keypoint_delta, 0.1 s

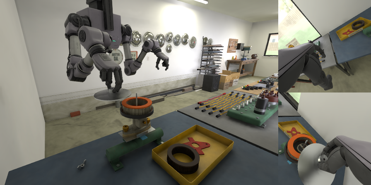R -104 138 505, 0 100 0, 76 0 -66, 24, tips 15 24 124, 22 63 125, 5 63 125, -12 43 55, -28 40 51. L 187 139 1077, 0 100 0, -76 0 66, 40, tips 15 -9 117, 24 -84 118, 5 -44 74, -11 -40 66, -27 -38 59. Base. Camera 466, 0 30 96, 100 1 0

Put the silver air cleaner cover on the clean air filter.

R548484516510499490487499510t502521494i499491497m500489495r500500500l500500500 L500500500496500502503500497t500499499i500499500m500500500r500500500l500500500 B500500500
